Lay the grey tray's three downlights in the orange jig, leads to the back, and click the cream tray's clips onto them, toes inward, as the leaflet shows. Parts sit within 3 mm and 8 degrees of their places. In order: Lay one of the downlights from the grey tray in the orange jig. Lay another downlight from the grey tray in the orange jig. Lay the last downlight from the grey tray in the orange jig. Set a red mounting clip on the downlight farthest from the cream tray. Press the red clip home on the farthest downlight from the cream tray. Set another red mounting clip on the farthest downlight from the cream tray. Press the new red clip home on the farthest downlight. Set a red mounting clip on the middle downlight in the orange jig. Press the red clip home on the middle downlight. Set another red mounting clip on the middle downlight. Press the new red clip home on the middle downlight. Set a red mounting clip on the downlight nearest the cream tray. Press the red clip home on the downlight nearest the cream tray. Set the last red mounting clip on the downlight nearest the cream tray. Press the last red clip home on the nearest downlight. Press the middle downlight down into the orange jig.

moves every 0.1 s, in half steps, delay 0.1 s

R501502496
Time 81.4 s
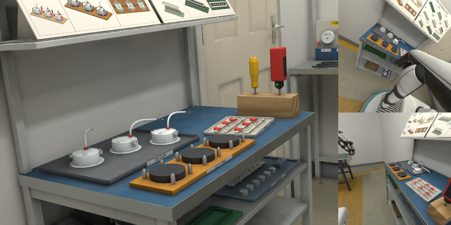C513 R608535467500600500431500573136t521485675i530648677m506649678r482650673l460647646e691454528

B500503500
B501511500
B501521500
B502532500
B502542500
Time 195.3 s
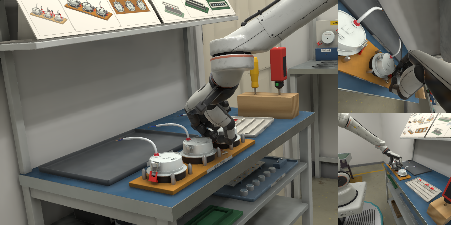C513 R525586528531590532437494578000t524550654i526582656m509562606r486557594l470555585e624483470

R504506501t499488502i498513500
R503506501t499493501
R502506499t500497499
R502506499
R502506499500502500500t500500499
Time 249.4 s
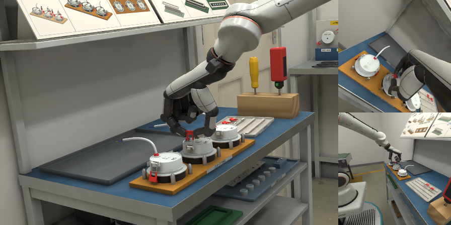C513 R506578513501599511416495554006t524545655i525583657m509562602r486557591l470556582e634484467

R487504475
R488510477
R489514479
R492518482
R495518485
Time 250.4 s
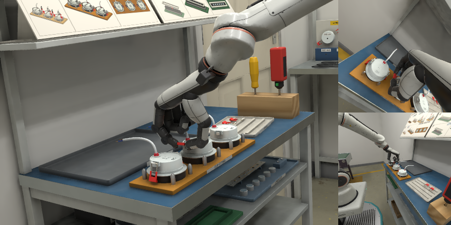C513 R501582506501599511416495554008t524544655i525585657m509562602r486557591l470556582e629483469

Rt500499500i499505500m500500501r500500501l500500501
Rt500501500m500500502r500500502l500500502
Rm500500502r500500502
Rm500500502
R504500499i500500499r500500501
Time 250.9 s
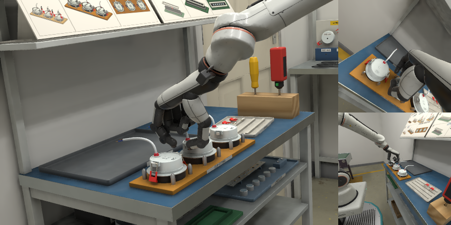C513 R501582506501599511416495554011t524543655i524590657m509562604r486557593l469556584e629483469

R511500502497500505500
R521500506495500510500
R530498509494498513500
R535498511492498515500
R531500511492500513500
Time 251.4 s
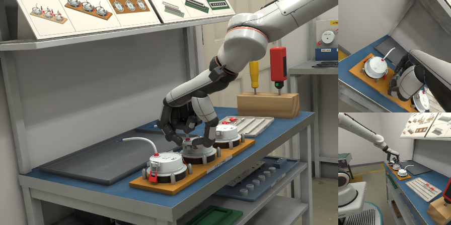C513 R505581507494600508416491553011t524543655i525590656m509562605r486557594l469556584e635484467

R523502507492500509500
R512502504
R506500500
R501500497501500502500
hold
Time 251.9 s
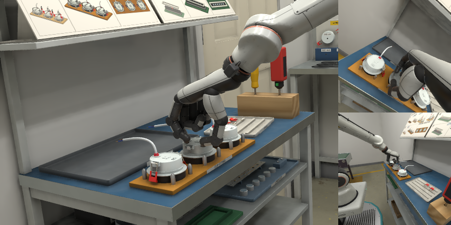C513 R509581509488599503416488554011t524543655i525590656m509562605r486557594l469556584e642485464

hold
R495496491501502497500
R489494485504504492500
R480500484510506486500
R475508487515510482500
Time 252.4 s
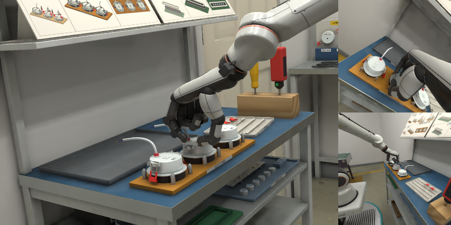C513 R506580507493599507417490556011t524543655i525590656m509562605r486557594l469556584e638484467

R471512489518512479500
R471512489518510479500
R475510489516508484500
R485508492511506490500
R495504497
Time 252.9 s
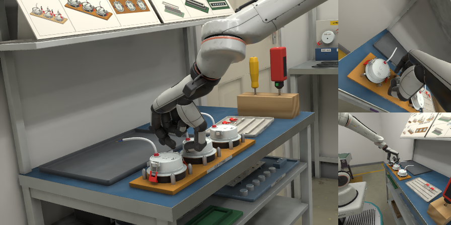C513 R500582506509597521421494562011t524543655i525590656m509562605r486557594l469556584e623483470

hold
R502500499500500500500
hold
hold
R506508498t500497500i499503500
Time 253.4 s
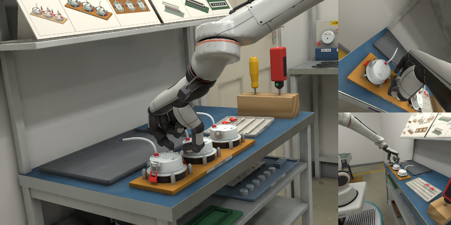C513 R500583506511597522422495562011t524543655i525590656m509562605r486557594l469556584e620483470

R507516496500498500500t500496500i499504500
R507520496
R505518496500498500500i500501500
R505518496
R503518497
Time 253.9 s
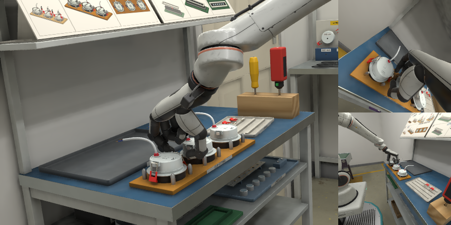C513 R500587505511597522421495561017t524539655i524594656m509562605r486557594l469556584e620483470

R501518497
R501518497
R504516499
R502514499
R500510500
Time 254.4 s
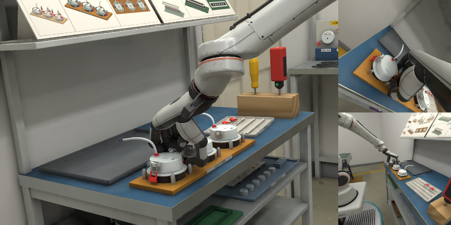C513 R500591505511597522421495561017t524539655i524594656m509562605r486557594l469556584e618483470

R500508500
hold
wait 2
Rt501506500i501495500
R502502499
Ri500495500
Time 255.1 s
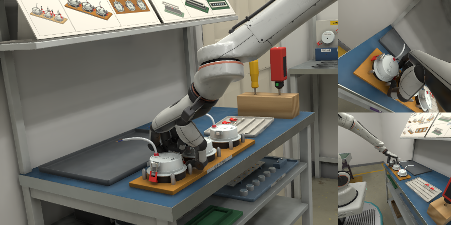C513 R500592505511597522421495561015t524541655i525593657m509562605r486557594l469556584e617483470

Ri500495500
Ri500495500
Rt500502500i501495500
Rt500503500i501495500
Rt499500500i500499500
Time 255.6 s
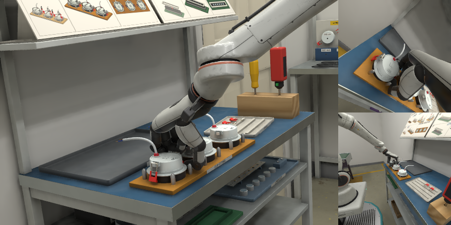C513 R500593505511597522421495561006t525546655i525585657m509562605r486557594l469556584e616483470

Rt500500499m499500499r500500499
Ri500500499m499500498r500500498l501500499
Rt500502499i500498499l501500498
Rm500500498
Rr500500499
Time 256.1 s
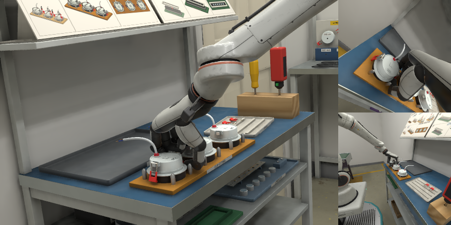C513 R500593505511597522421495561006t525546655i526584657m509562604r486557592l470556583e616483470

Rt500501500
R503500501
R505498503
R506496504
R506494506
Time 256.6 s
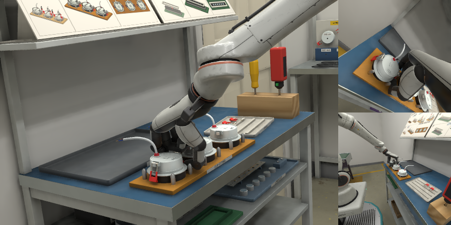C513 R500592505511597522421495561005t525546655i525583657m509562603r486557591l470556582e617483470

R506490504
R505482503
R504474501
R504470501
R504470501
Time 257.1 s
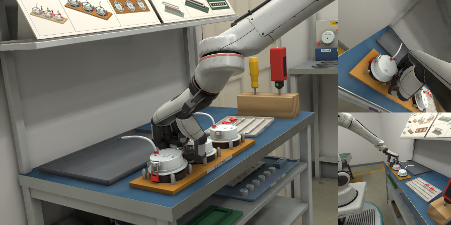C513 R501588506510597522421495561005t525546655i525583657m509562602r486557591l470556582e620483470

R504470501
R502472499
R502474499
R504478501
R504488501
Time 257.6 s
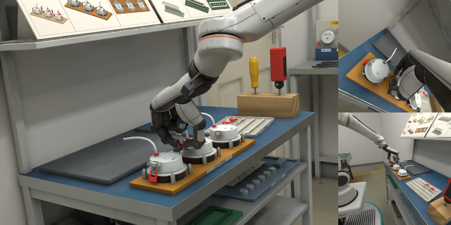C513 R501580506510597522421495561005t525546655i525583657m509562602r486557591l470556582e623483470

hold
hold
R513492506501506497500
R524484515501514496500
R536476526500522494500
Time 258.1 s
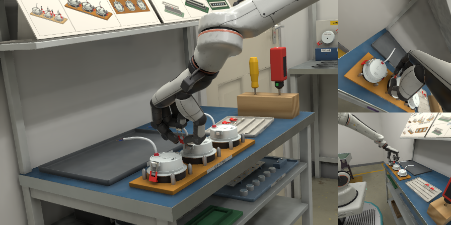C513 R502578507512597522422495562005t525546655i525583657m509562602r486557591l470556582e624483470

R546472537501528491500
R549470547502532489500
R549474551504534486500
R544480555504534486500
R539486559504534486500
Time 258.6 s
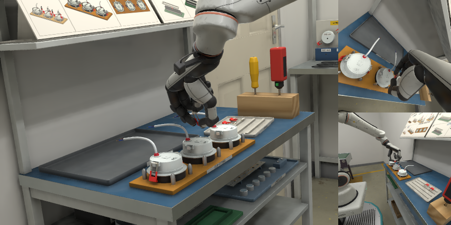C513 R514571517524595518440500580005t525546655i525583657m509562602r486557591l470556582e624483470

R534492564504536486500
R531496568505536484500
R526500571505534484500
R523506575506534485500
R521510575508532485500
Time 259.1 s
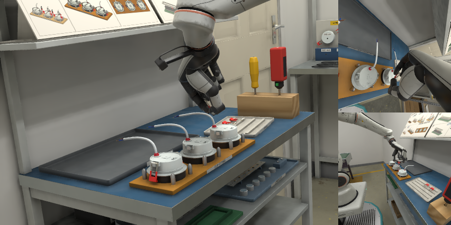C513 R523568534540591509469504595005t525546655i525583657m509562602r486557591l470556582e613484472

R520514578507532483500
R520516573507532483500
R524520572507532483500
R529522568504532482500
R533526567504530480500
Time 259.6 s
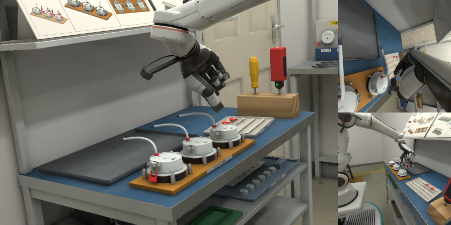C513 R529571553553585499500502600005t525546655i525583657m509562602r486557591l470556582e595489481

R535530560501528478500
R540534556501528477500
R546538550498528475500
R552540542496526476500
R555542538495524474500
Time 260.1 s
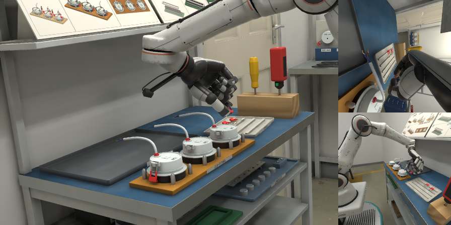C513 R539578568566573481528499596005t525546655i525583657m509562602r486557591l470556582e580499495

R554542535495524474500
R548542528496520476500
R539536523497514480500
R525530513498508488500
R515526506498504494500
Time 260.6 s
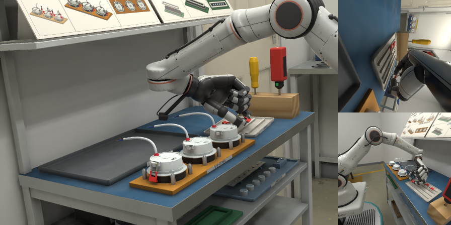C513 R552587575574557464547495588005t525546655i525583657m509562602r486557591l470556582e572511508

R508516499
R504508499
hold
hold
hold
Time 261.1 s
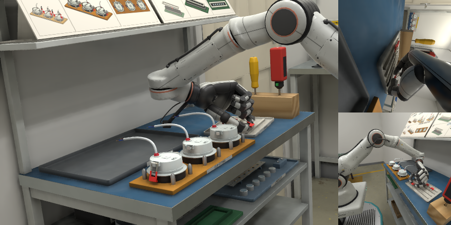C513 R553591576575555462548495588005t525546655i525583657m509562602r486557591l470556582e571514510

R504504499
R504506499
R504502499
hold
hold
hold
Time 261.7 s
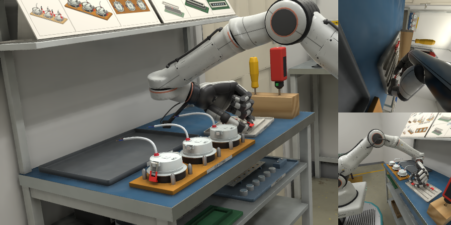C513 R553591576575555462548495588005t524546655i525583657m509562602r486557591l470556582e571514510

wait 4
Rt500499500i500501500
hold
Rt500498500i500502500
Rt500497500i499503500
Rt500495500i499504500
Ri499506500m500500501r500500501l500500501
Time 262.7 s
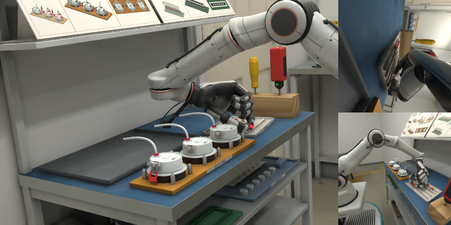C513 R553591576575555462548495588008t524544655i525585657m509562602r486557591l470556582e571514510

Rm500500502r500500502l500500502
Rm500500502
Rm500500502
Rt501500500
hold
Rr499500501
hold
Rt500501500
R504494499503500501500
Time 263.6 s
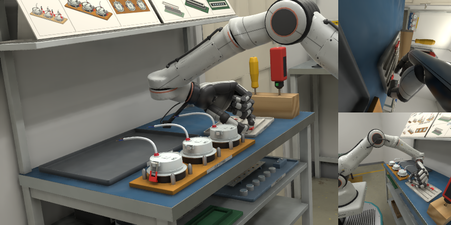C513 R553591576575555462548495588015t524540655i524592657m509562605r486557594l470556584e571513510

R506484498503500503500
R507482496506500511500t500501500
R507488496511502520500t500501500
R509492495515502527500t500501500
R509496495519502532500
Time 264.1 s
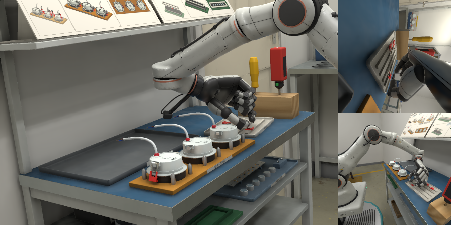C513 R554588576569564465549494587014t524541655i524592657m509562605r486557594l470556584e574509507

R509496495519504532500
R509496495519504532500
R509494495521502531500
R509494495521502531500
R508496493519502532500
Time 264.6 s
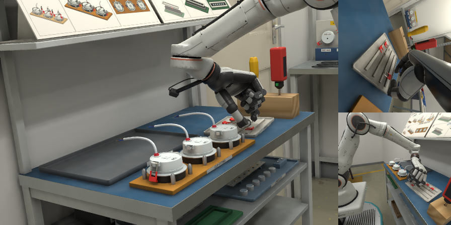C513 R554588575546586478553493584013t524542655i524592657m509562605r486557594l470556584e587496498

R510496492519504532500
R511496494521504531500
R510496492521502531500
R509498490518502530500
R511500490518504530500
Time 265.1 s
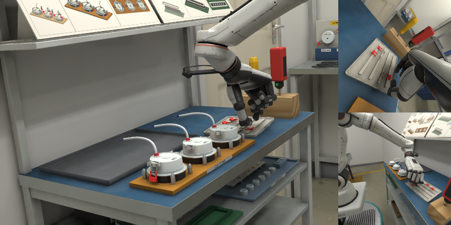C513 R555588575520598495557493582013t524542655i524592657m509562605r486557594l470556584e602488487

R510500492515502525500
R508500493510502516500
R505500496505502509500
hold
hold
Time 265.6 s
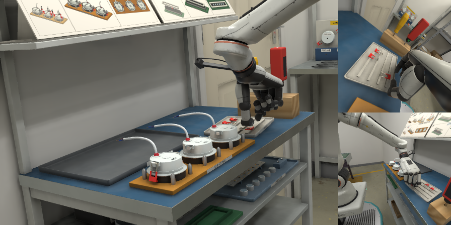C513 R556588574503600504560495580013t524542655i524592657m509562605r486557594l470556584e613484479

hold
R497504505500494500500
R491506510500488500500
R487510513500486500500
R485512513500486500500
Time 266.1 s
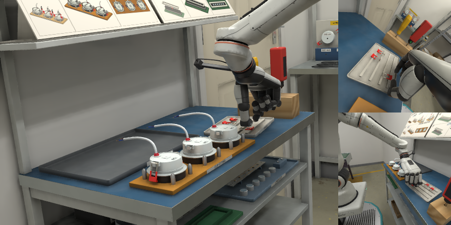C513 R554589575503600504555495583013t524542655i524592657m509562605r486557594l470556584e612484479

R491516510501488502500
R497518503
R500516500
R502512499502500499500
R502506499
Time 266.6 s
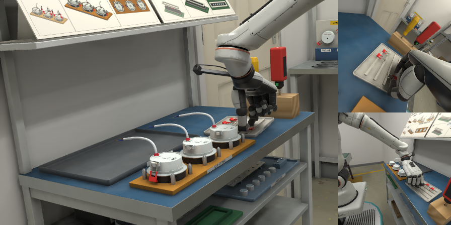C513 R552593577503600504550495587013t524542655i524592657m509562605r486557594l470556584e611485481

hold
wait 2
Rt500504500i500495500
Ri501495500
Rt500504500i501494500
Rt500503500i501494499
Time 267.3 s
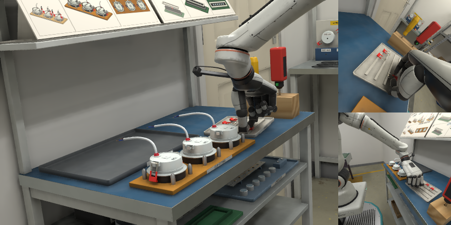C513 R552594577503600505550494587008t524545655i525587657m509562605r486557594l470556584e610485481

Ri500494500
Rt500503500i500495500
Rt500503500i500495500
Rt500500499i500498498
Rt501502498i501497497m500500497r500501497l500500497
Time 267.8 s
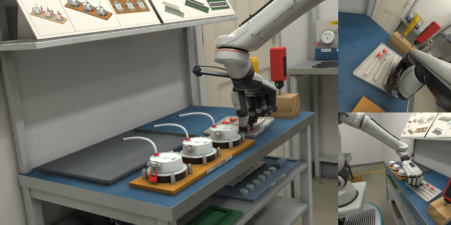C513 R552593577503600505550494587003t524548655i525582658m509562605r486557594l470556584e610485481

Rm500499495r500500496l501500496
Rt500504499i500496499r500500496
Ri500496499m500500495r500500496l501501496
Rm500500496r500501496
Rm500500496r500501496l500501497
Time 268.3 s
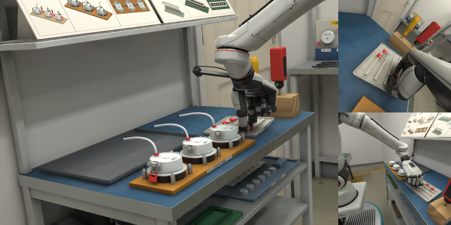C513 R552594577503600505550494587003t524547655i526581657m509561598r486557588l470557579e610485481

Rm500501497r500501497l500501498
R503496497t501506498i501494498m500501497r500501497
R501486496500498500500t501508497i501493497m500501497r500501497l500501498
R496478489503492495500m500501496r500501497l500501497
R493476479504486488500t501509496i502492496r500501497
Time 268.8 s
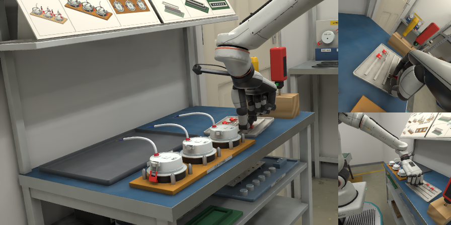C513 R552591577504600505549494587003t524547655i526581657m509563593r486559583l469559575e611485480

R487474468507482483500m500501497r500502498l500501498
R483468461508476478500
R482466458509474476500i501492496r499502498
R481468456508474474500
R478470455506474475500
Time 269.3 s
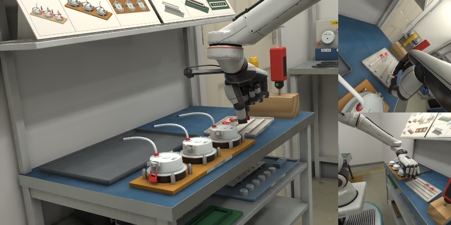C513 R548583568520597515527480594004t525547655i526581658m509564589r486561580l468560573e614484476

R475474451506474475500
R472476448506474475500
R468480448508474474500
R468482448508474474500
R465486446507474472500
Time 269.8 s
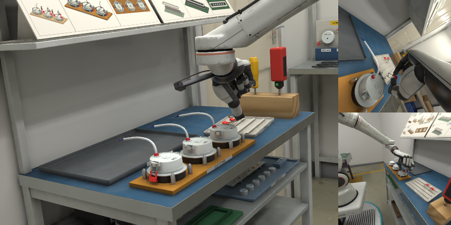C513 R541575556537588529498469595004t525547655i526581658m509564589r485561579l468560572e614484473

R462488445507474472500
R460492444509476472500
R459492442510476473500
R460494444508476474500
R460494444507478472500
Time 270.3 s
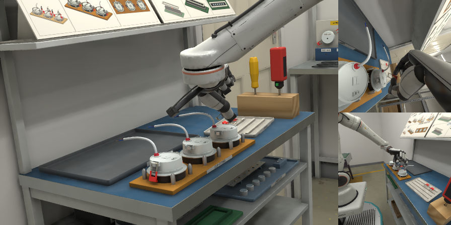C513 R530570542549573547467465588004t525547655i526581658m509564589r485561579l468560572e608485472

R461498446507478470500
R463500447507476470500
R464500449507476472500
R464502449507478472500
R464504451507478472500
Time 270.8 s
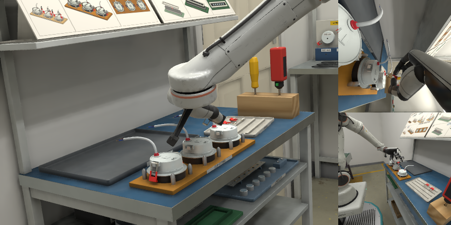C513 R519568529554554564440472575004t525547655i526581658m509564589r485561579l468560572e600486468

R468506454507476472500
R469510453506476473500
R471510457506478473500
R472510461506478473500
R479516469505484477500
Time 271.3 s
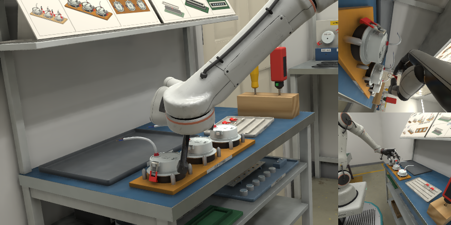C513 R509569518551535578420487558004t525547655i526581658m509564589r485561579l468560572e593489464

R487524481504490486500
R495522491
R501510496499498498500
hold
hold
